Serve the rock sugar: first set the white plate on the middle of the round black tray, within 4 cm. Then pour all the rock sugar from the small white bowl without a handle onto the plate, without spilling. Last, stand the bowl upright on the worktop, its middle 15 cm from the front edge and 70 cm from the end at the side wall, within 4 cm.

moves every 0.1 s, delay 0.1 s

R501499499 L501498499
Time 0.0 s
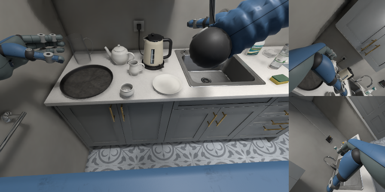C547 R573546387497524597600500503154t526483696i537667699m507668700r478668694e620470308 L416566376589520541542498409154t526517696i537333699m507332700r478331694e395460290

Lt500502500i500497499m500499500
Lt500511496i500483493m500493496r500497498
R501499498 Lt500521488i500478486m500481487r500487492
Lt506528481i500475480m500475483r500480487
Lt500521482i500481482m500476481r500468477
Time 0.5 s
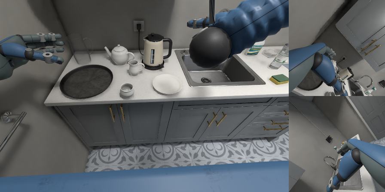C547 R573547387497524597600500503154t526483696i537667699m507668700r478668694e620470308 L416566376589519541542498409154t527530691i537318692m507323694r478326691e395460290

Lt498512488i500491490m500490489r500479483
Lt494504494i500496494m500493492r500492490
Lt499502498r500500497
hold
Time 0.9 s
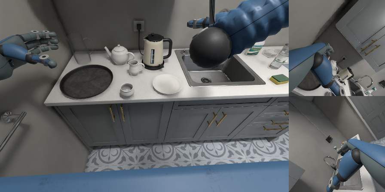C547 R573547387497524597600500503154t526483696i537667699m507668700r478668694e620470308 L416566376589519541542498409154t526551673i537302674m507302675r478299669e395460290

L507500500500500502500r500499499
L517503502499499505500
L532507506498498510500
R502499499 L546510510497497515500
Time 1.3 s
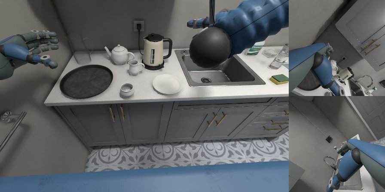C547 R573546387497524597600500503154t526483696i537667699m507668700r478668694e620470308 L418567376589521541543499410154t526552672i537300672m507299673r478298668e396460290

L558513513497496519500e580487512
L565515515496496522500e597488510
L569517516496496523500e606492505
L571519517496497524500e593492495
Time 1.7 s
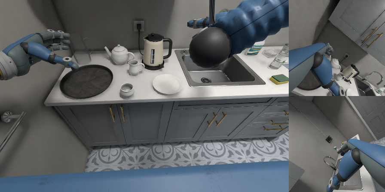C547 R573547387498525597600500502154t526483696i537667699m507668700r478668694e619470308 L435573382580540544546505412154t526552672i537300672m507299673r478298667e426454293

L572520517496498524500e574493488
L572520517496500524500e557494485
L571520517496503524500e547497487
L572520518497506524500e540501492
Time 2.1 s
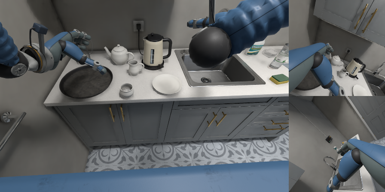C547 R573547387498524597600500502154t526483696i537667699m507668700r478668694e619470308 L454580387568559544547512412154t527552672i537300672m507299673r478298667e443452290

L571520518497509524500e531505497
L569519518498512523500e522508504
L565517518498515521500e511509510
L561515517498517519500e502511516
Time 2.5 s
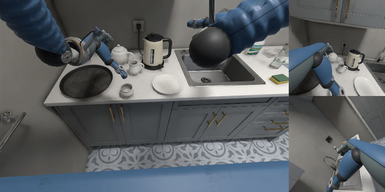C547 R573547387498525597600500502154t526483696i537667699m507668700r478668694e619470308 L478589394551578535533520408154t527552672i537300672m507299673r478298667e456453287

L555514516498519517500e497513520
L550513515499521516500e496515522
L547511515499522515500e497517524
L545511515499522514500
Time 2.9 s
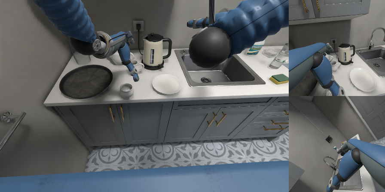C547 R573547387497525597600500503154t526483696i537667699m507668700r478668694e618470308 L495595399541589522509520402154t527552672i537300672m507299673r478298667e455456292

L545510515499522513500
L544511514499521513500
L544511515500521512500
L544511515500521512500
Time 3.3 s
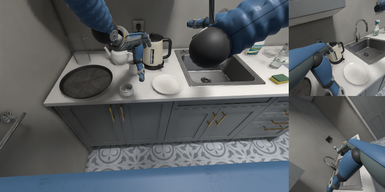C547 R573547387497525597600500503154t526483696i537667699m507668700r478668694e618470308 L508600402531594511485516403154t527552672i537300672m507299673r478298667e453460298

L545514515500521512500
L546518515500521512500
L547527516501520512500
L549537516501518512500
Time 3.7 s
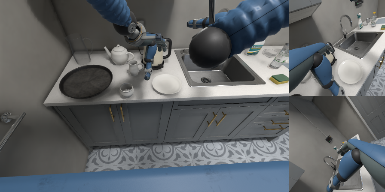C547 R573547387497525597600500503154t526483696i537667699m507668700r478668694e618470307 L522606406518598501460509409154t527552672i537300672m507299673r478298667e448470309

L546545515502515511500e522564539
L541548512503511508500
L532544510504508505500
L523535507504504503500
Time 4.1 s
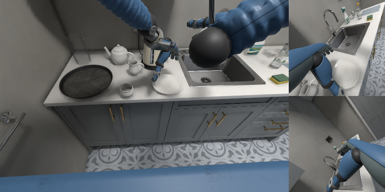C547 R573547387497525597600500503154t526483696i537667699m507668700r478668694e618469307 L538621411502600497441499419154t527552672i537300672m507299673r478298667e454492323

L513523505504502501500
L506512503
hold
hold
